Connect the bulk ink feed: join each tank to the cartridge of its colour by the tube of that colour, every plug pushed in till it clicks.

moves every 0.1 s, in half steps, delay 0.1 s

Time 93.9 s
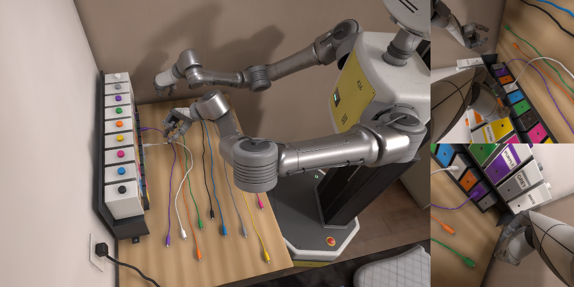C553 R453715480492594534403500478011t515531634i517570635m507547581r489543571e557700497 L465700410444564447552478417012t515469634i516429635m507453580r489456571e528631338

R531522409537498509500e504514458 L535442414513464492500e525456441
R529522411539500510500e494502469 L535460412513468494500e527470437
R528522419535500509500e488492474 L532488420509474495500
R525520427529500506500e483484479 L528512431507478495500
R517514454516498502500e486486488 L518516458
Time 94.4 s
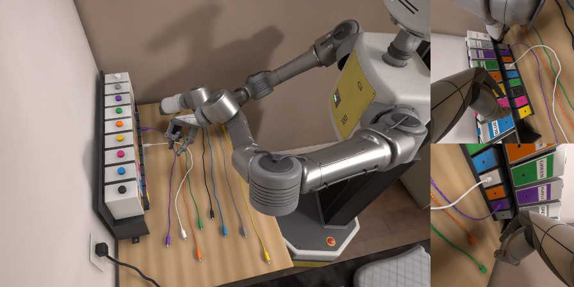C553 R460720459485577561403499477011t515531634i517570635m507547581r489543571e557703489 L474691389462572442571483431012t515469634i516429635m507453580r489456571e535622321

L508508485500494498500
R502500500500500500500
hold
hold
R502526500512498502500
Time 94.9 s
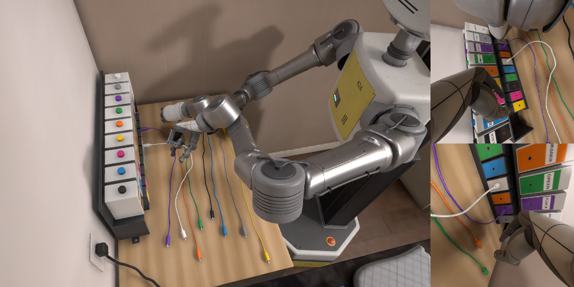C553 R461721455484574565403500476011t515531634i517570635m507547581r489543571e556702487 L476693386465573441573482434012t515469634i516429635m507453580r489456571e536623318

R502554498525498506500
R503570496533498509500
R503566496531498508500
R505556497521498505500
R504542499
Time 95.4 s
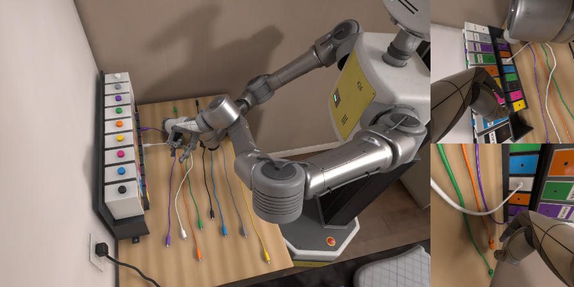C553 R461735455480557580403500475011t515531634i517570635m507547581r489543571e558704483 L476693386465573441574482435012t515469634i516429635m507453580r489456571e536623318

R502522500
hold
hold
R502500502t500502500i499499500
R502502502t501505500i500496500
Rt501505500i500496500
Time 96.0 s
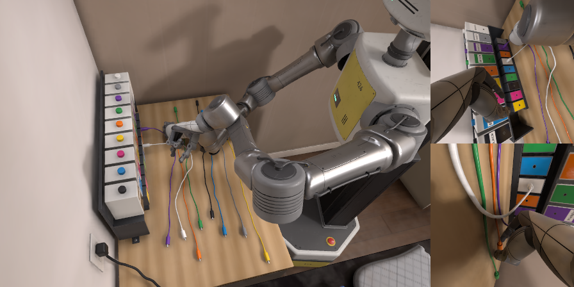C553 R461739455479555581403500475010t515531634i516569635m507547581r489543571e559705481 L476693386465573441573482434012t515469634i516429635m507453580r489456571e536623318

Rt501505500i501495500
R502502502500500500500t501505500i501494500
Rt501505500i501493500
Rt501506500i501492500
R504500503t501507499i501491499
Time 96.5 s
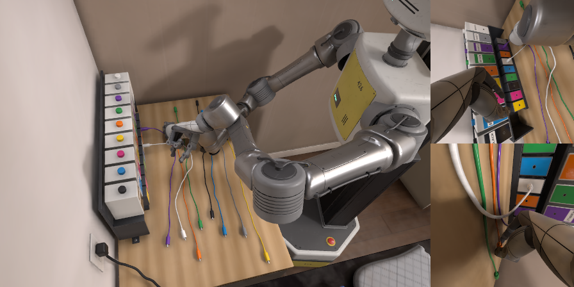C553 R461739455479555581403500475003t516537635i517565637m507547580r489543571e559705481 L476693385465573441574483434012t515469634i516429635m507453580r489456571e536623318

R506488503t501508498i502490497
R507474505499498496500t502518493i504480492m500500497r500500498
R507464505496490485500t503527489i505473488r500500497
R507464505493482475500t502519493i502482493m500500496r500500497e488484529
R504466503490478468500t502520493i502480492m500500497r500500497e482478528
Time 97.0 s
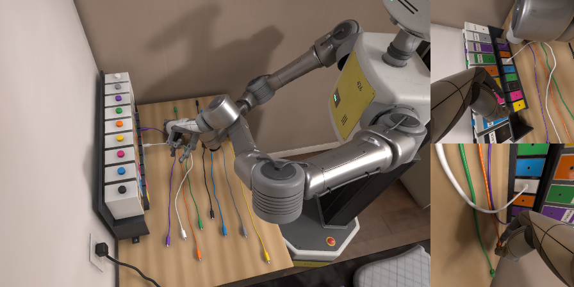C553 R462735455479557580404504472000t516538635i518562636m507547578r489544569e558705484 L476693386465573441573482434012t515469634i516429635m507453580r489456571e536623318

R500468502491478466500t502523491i504477490m500500497r500500497
R496470501493478467500t503526489i505475488m500500497r500500497
R496470501492478469500t503528488i504472487m500500497r500500497
R496470499492476469500t504529487i502470485m500500497r500501497
R494468499492474469500t504529488i505470486m500500497r500501497
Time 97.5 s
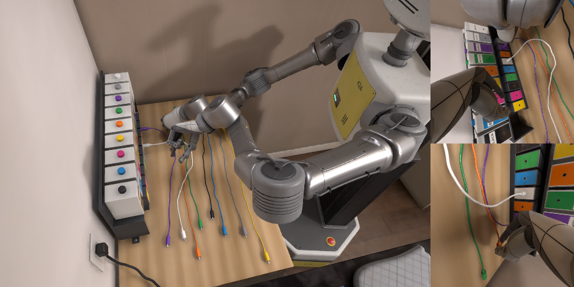C553 R462727455482568571418529451000t517539634i518562636m507547573r490544564e554699490 L476693386465573441573482434012t515469634i516429635m507453580r489456571e536623318

R494470499492474469500t504529488i506471486m500500497
R494470497492474471500t504529488m500501497r500501498
R497470493492472471500t504529487
R501470490494470473500t504529487m500501498r499502499
R508472487494470475500t504529487
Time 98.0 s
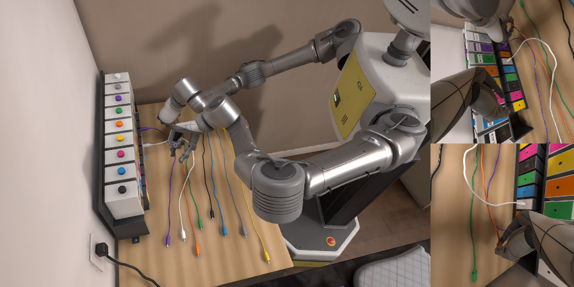C553 R460721454485577562443545431000t517539634i517562636m507548568r489545560e548690491 L476693386465573441573482434012t515469634i516429635m507453580r489456571e536623318

R517478482495468477500t504528488
R523484479495466479500t504528488
R525490477497464481500t504528488
R526494475496464487500t504528488
R524498473497462492500t504528488
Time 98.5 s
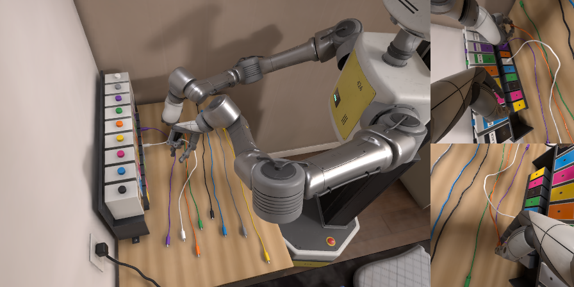C553 R465717448482582555475550417000t517539634i517562636m507548568r489547560e544685491 L476693386465573441573482435012t515469634i516429635m507453580r489456571e536623318

R514506472496462497500t503525490i505474488
R500510472497462504500t504527489i506472487
R489514476496464512500t504529488i506471486
R482514481496466516500t504529488
R480514487495468520500t504529488
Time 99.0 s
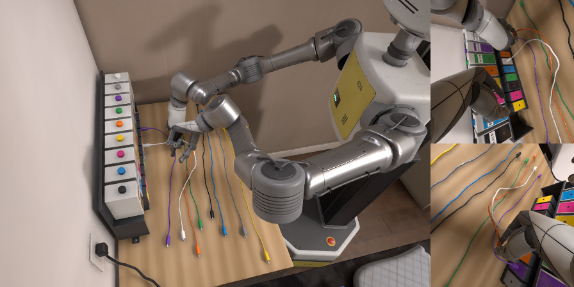C553 R464719441463582544502548412000t517539634i517562636m507548568r489547560e544685492 L476693386465573441573482434012t515469634i516429635m507453580r489456571e536623318

R477514491497470524500t504529488
R479514493496472526500t504529488
R480514495496474528500t504529488
R480512495494476527500t503525490i505474489
R480512495494476529500t503522492i504477491
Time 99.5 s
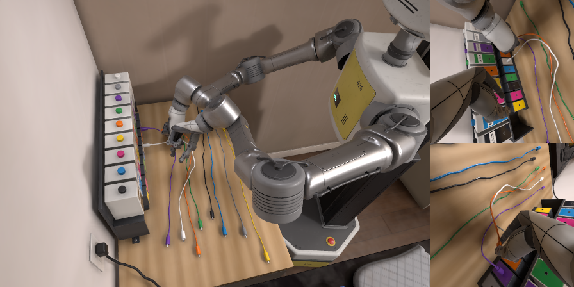C553 R457723437437572529514547413000t517539634i517562636m507548568r489547560e548689497 L476693386465573441573482434012t515469634i516429635m507453580r489456571e536623318

R480510495494476529500t503520493i504479492
R480514497496476530500t503522492i504476490 Li501501500
R478512497495478532500t503520493i501478491
R476512497494480529500t503523491i504477490 Li500501500
R469508493495486521500t504525490i505474489
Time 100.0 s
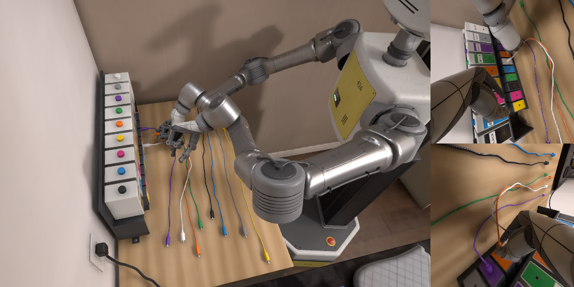C553 R451725435418556513519548414001t517538635i517562636m507548567r489547560e553694502 L476693386465573441573482434012t515469634i517430635m507453580r489456571e536623318

R463506493498492512500t504528488i500471486
R473502492t505528488i497470485
Ri503470485
Rt505525490i504474488
Rt504517494i503482493
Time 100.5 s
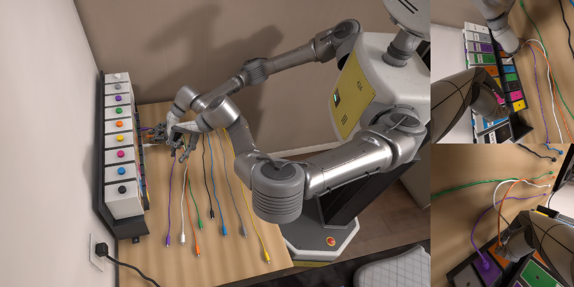C553 R444727434412548506520548415000t517539634i517562636m507548567r489547560e552694501 L476693386465573441573482434012t515469634i517430635m507453580r489456571e536623318

Rt504514496i503486495
Rt504514496
R498498500t504514496i502485495
R492496497t504514495
R489496494t504515495
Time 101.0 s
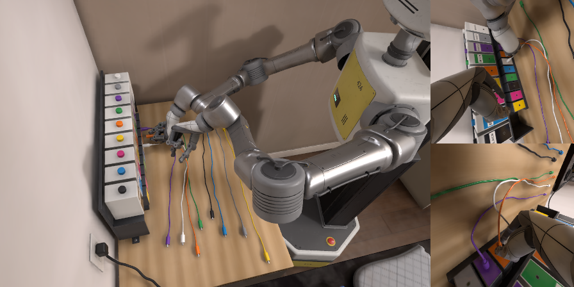C553 R443727434412548506520548415001t516538635i517563636m507548567r489547560e552694501 L476693386465573441574482435012t515469634i517430635m507453580r489456571e536623318

R489496494t504514495
R488498496t504514496
R490496499t504514496
R490494501t504517494i503482493
R492496501t505519493i504479492
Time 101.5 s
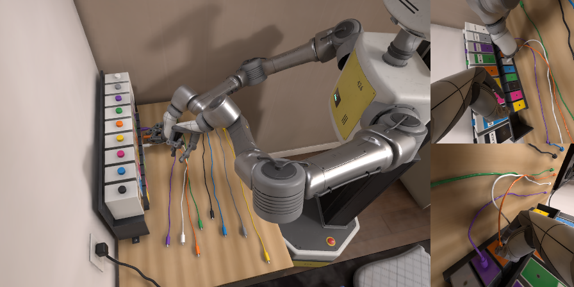C553 R441727433413548506520548415001t517539634i517563636m507548567r489547560e550692498 L476693386465573441573483434012t515469634i517430635m507453580r489456571e536623318

Rt505522491i505476490
Rt505524490i505474488
Rt505527489i506471487
R494496501t506534484i507465482
R490496501t506535483i507464481
R486496498t507535483i508464481
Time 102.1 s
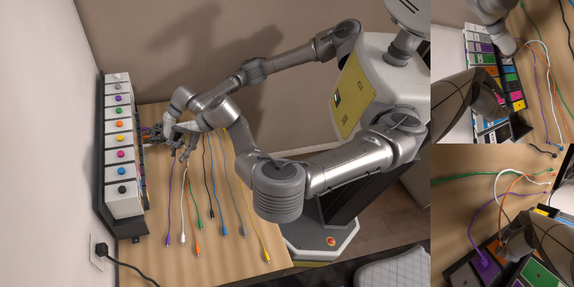C553 R441727432413548506520548415000t517539634i517562636m507548567r489547560e550691498 L476693386465573441574482435012t515469634i517430635m507453580r489456571e536623318

R484496500t506535483
R482496499t506535483i507463480
R480494499t504535483
R482494499t504535483
Rt504535483
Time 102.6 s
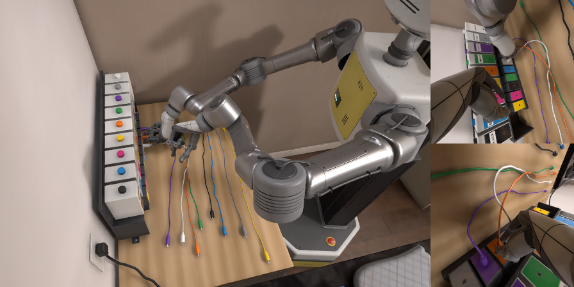C553 R439727432413548506521548415000t517540634i517562636m507548567r489547560e548690496 L476693386465573441574482435012t515469634i517430635m507453580r489456571e536623318

Rt504535483
Rt504535483
Rt504535483
R488494498t504535483
R494496499t504535483
R500496500t504535483
R506498501t504535483
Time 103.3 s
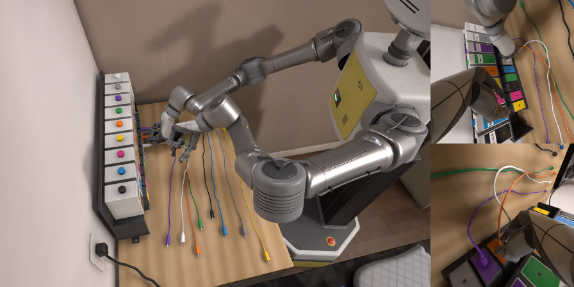C553 R439727432413548506521548415000t517540634i518562636m507548567r489547560e548690497 L476693386465573441574482435012t515469634i517430635m507453580r489456571e536623318

R508498501t504535483
Rt504536483
Rt504530487i506469485
Rt503529487
Rt504533485i507466483
Rt502519493i504480492 L508500489502494502500
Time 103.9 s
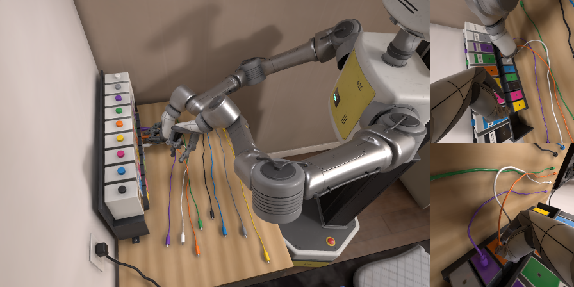C553 R439727432412548506520548415000t517539634i517562636m507548567r489547560e549691497 L476693385465573441574482435012t515469634i517430635m507453580r489456571e536623318

R504498501t500502500i500498500 L521506465501484504500
R502498500t500499500i499500500 L533512442501472504500
Ri499500500 L538514433501464506500
R508496501t500500499i500500499 L538516431501460506500
R522490499t500500499i500501499 L536516434501460508500
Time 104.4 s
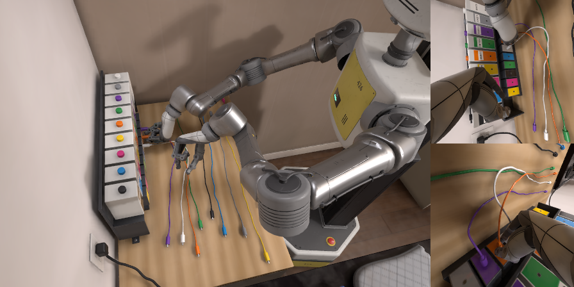C553 R440727432412548506520548415004t516537635i517564637m507548567r489547560e549691497 L481695375473573437584486448012t515469634i517430635m507453580r489456571e539625312

R540484500498504500500t499497499i499504499 L533520438501460508500e508520485
R557476498492512499500t499493500i499507499m500499505r500498505 L531524442501460508500e505520491
R564472503488522498500t499494501i499505500m500499504r501497507 L530532446499458506500e501526496
R563470511484530496500t500497500m500499508r501497507 L525542451499458506500e496538499
R553468522482534495500m500500504r500499506 L522552457501458506500e495546505
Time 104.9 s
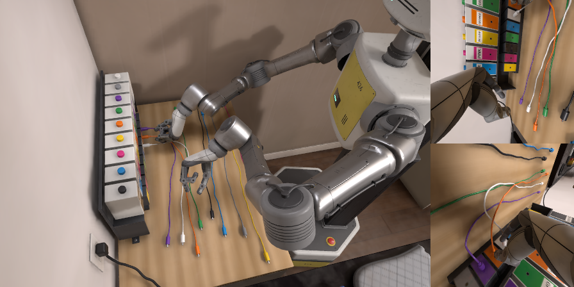C553 R452722433414549512512543410012t515530634i516571635m507547571r489544566e555697502 L491702358494573432598493484012t515469634i517430635m507453580r489456571e542631308

R546470533480536497500t500501500i500499500m500500503r500500504 L520562460501460508500e495552509
R539472540480538497500m500500502 L517568464501462508500e497552508
R532474545480538497500 L517570468501466506500
R526474544482538497500m500500502 L514556476499474504500
R524474546482538495500m499500502 L508530489500486502500
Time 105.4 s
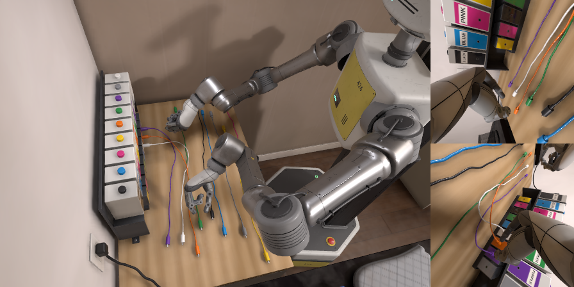C553 R462715442422556529484527405011t515531634i516571636m507547576r489544571e565707502 L496719348512575434599499517012t515469634i517430635m507453580r489456571e542643308

R523476548480538495500m499500502 L504506499500496502500
R523476550480536497500m500500502e523522481
R523480550482536497500m500501502
R523480552482536497500
R523488554482538495500
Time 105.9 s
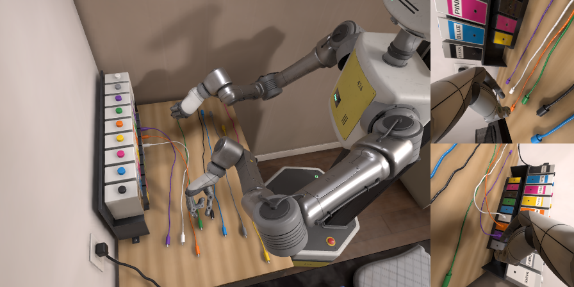C553 R468710455436565542455512412011t515531634i516570636m507547579r489544571e572713499 L496721347514575435598500520012t515469634i517430635m507453580r489456571e542646309

R524494558482538497500
R526504558482536497500
R528516561484534498500
R523520550488526496500
R512512526494514497500
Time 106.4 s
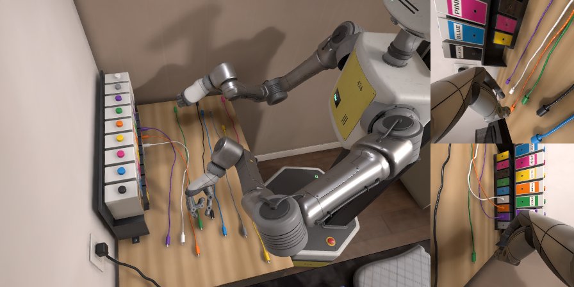C553 R475712470452574548430501429011t515531634i516570636m507547580r489544571e579719497 L496721347514575435598500520012t515469634i517430635m507453580r489456571e542646309

R503502507498504500500
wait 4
L502498502
hold
hold
hold
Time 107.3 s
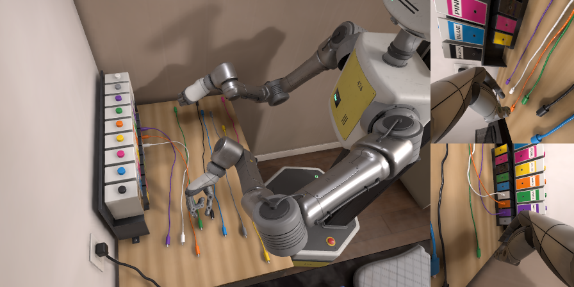C553 R476713472454575548428500431011t515531634i516570636m507547580r489544571e581720497 L496722348514575435598500520012t515469634i517430635m507453580r489456571e542646309

L499526504486500498500
L497554506473500494500
L497570508465500491500e464550582
L499566506467498493500e463532588
L502554502476500497500e477528565
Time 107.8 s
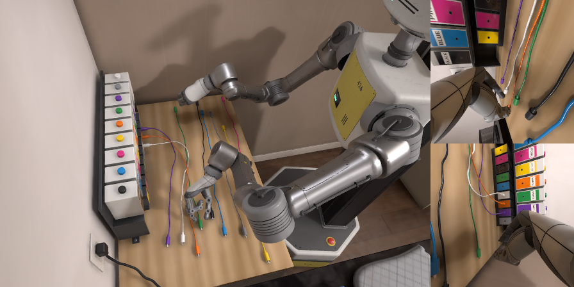C553 R475713472454575548428500431011t515531634i516570636m507547580r489544571e581720497 L495732348517561422598499521012t515469634i517430635m507453580r489456571e537653318

L500540502e491524535
L502524498498500500500
hold
hold
L502500500t500498500
L502502500t501495500i500504500
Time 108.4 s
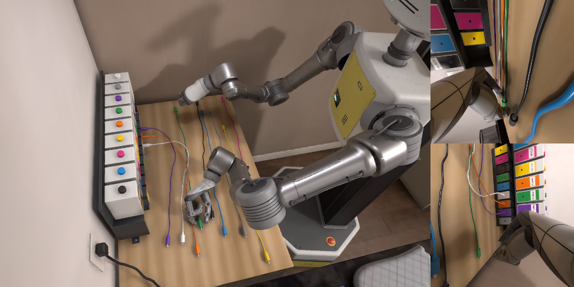C553 R476713472454575548428500431011t515531634i516570636m507547580r489544571e581720497 L495739348518554418598500521011t515469634i516430635m507453580r489456571e534657327

hold
Lt501494500i501505500
Lt501494500i501506500
Lt501493500i501506500
Lt501492499i501507499
L502500498t502491499i501508499
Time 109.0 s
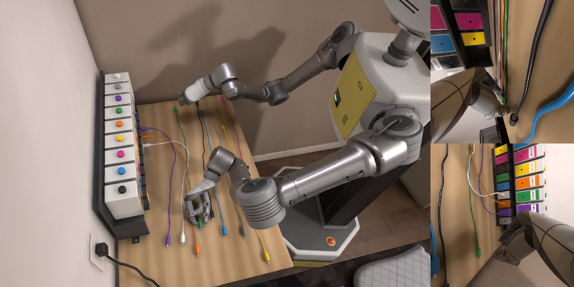C553 R476713472454575548428500431011t515531634i516570636m507547580r489544571e581720497 L495739348518554418598500521007t516466636i516433636m507453580r489456571e534657327

L502488500t502490499i501507500
L500472502t501492497i501506498e491468505
L497450504500504500500t502484494i503517493m500500497r500500498e485442508
L497430508498510498500t502477491i504524489r500500497e488432500
L498414512497520495500t502479493i503520492m500500496r500500497e496430485
